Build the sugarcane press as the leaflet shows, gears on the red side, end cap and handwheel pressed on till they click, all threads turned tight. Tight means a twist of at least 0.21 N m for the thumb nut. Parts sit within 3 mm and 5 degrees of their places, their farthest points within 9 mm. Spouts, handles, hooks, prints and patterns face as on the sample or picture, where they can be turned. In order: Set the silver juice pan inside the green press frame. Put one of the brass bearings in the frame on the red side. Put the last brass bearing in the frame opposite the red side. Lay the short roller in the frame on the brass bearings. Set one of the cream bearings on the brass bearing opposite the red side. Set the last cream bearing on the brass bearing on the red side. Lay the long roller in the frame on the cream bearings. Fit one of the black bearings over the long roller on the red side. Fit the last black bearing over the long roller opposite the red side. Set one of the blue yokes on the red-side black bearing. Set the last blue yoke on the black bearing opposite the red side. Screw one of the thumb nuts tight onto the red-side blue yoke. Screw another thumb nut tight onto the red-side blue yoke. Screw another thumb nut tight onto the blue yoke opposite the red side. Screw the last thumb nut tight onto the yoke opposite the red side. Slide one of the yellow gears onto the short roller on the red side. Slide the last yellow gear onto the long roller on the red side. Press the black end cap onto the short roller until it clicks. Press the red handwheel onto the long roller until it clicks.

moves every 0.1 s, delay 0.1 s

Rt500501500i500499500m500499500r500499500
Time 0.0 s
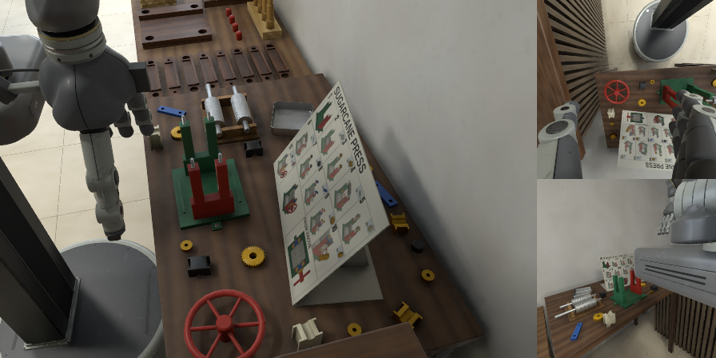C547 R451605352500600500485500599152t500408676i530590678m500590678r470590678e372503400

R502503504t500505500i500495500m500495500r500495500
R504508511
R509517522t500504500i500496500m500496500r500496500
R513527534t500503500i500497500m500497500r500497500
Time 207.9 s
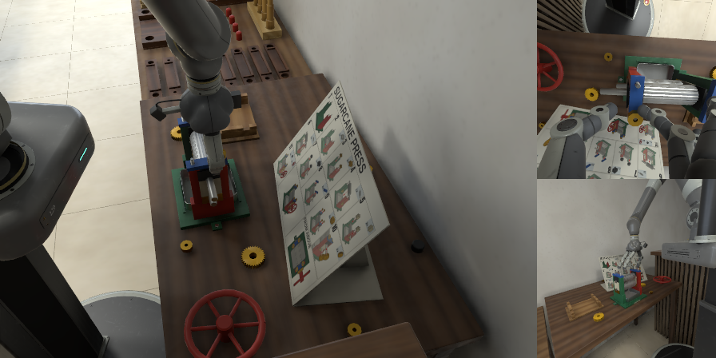C547 R472660415499600501474499596033t500472675i530625656m500529678r470621660e441512365

R514500503m500496499
Rm500495499
Rm500494499
hold
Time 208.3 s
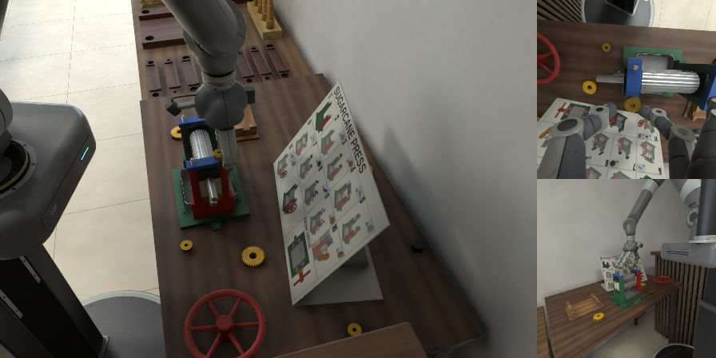C547 R478660418499600500474499597035t500472676i530625656m500530678r470621660e444514366

R501500498m500494499
R507500494m500494499
R511500494
R504500516m500493499
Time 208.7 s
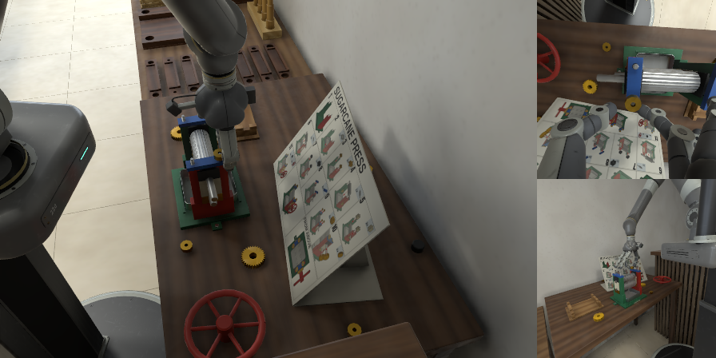C547 R479660417500600500474500597034t500472676i530625656m500529679r470621660e444514366

R494500536m500493498
R489500523m500499500
R489500496m500503500
R482500484m500504501
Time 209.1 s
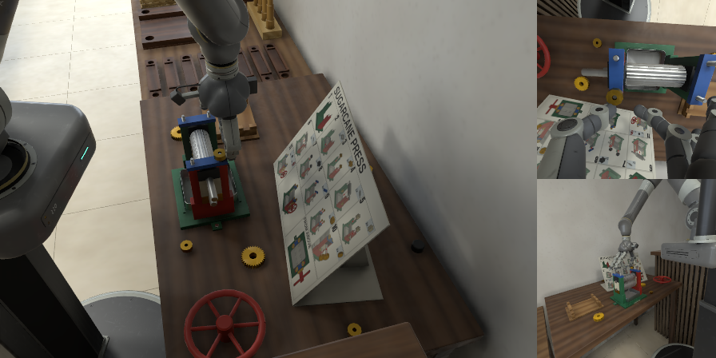C547 R479660426499600500474500597028t500471676i530625656m500522677r470621660e446515370

R475500489
R475500503t500503499
R481500507
R496500486t500506498
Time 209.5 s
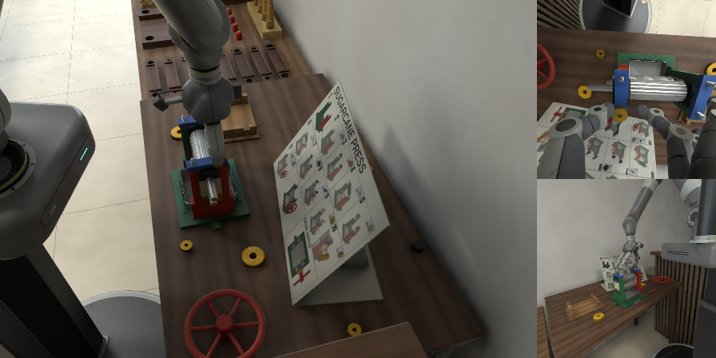C547 R470660422500600500474500597036t500467677i530625656m500526678r470621660e441512370

R510500466t500507498
R514499477t500503499
R511500501t500500501
R515500512t500499501m500497499
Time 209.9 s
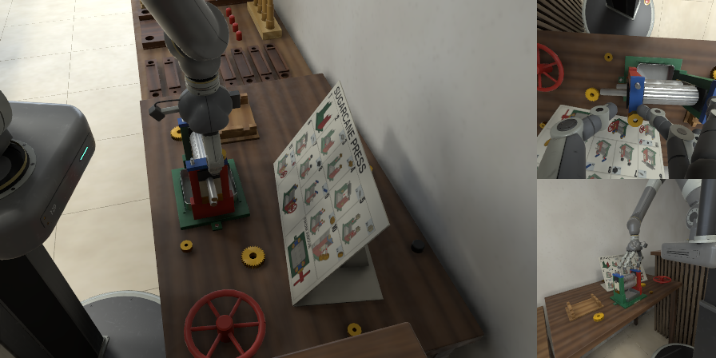C547 R471660414499600501474499597033t500473675i530625656m500529679r470621660e439511365

R522500509
R522500498m500496499
R517500496m500494499
R505500517m500493498
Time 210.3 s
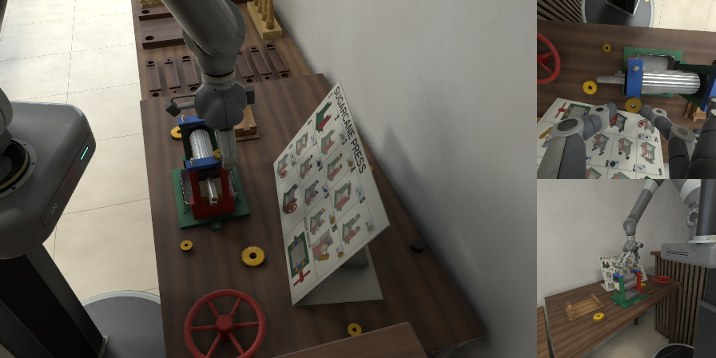C547 R479660417499600500474499596036t500472676i530625656m500531679r470621660e444514366

R494500537m500493498
R489500523m500499500
R488500496m500502501
R482499484
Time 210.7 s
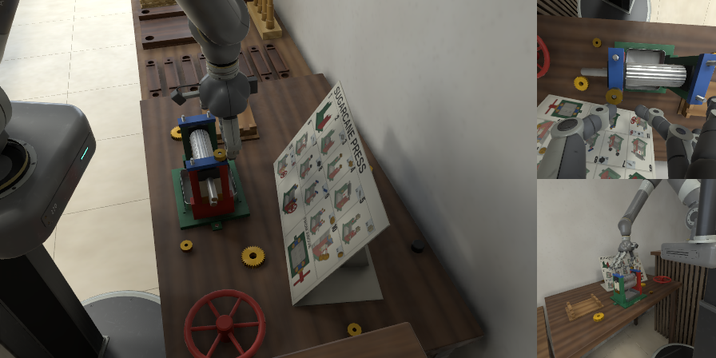C547 R479660426500600500474500597030t500471676i530625656m500524677r470621660e446515371

R474500488t500501499
R474500502
R480500507t500504499
R495500486t500507498
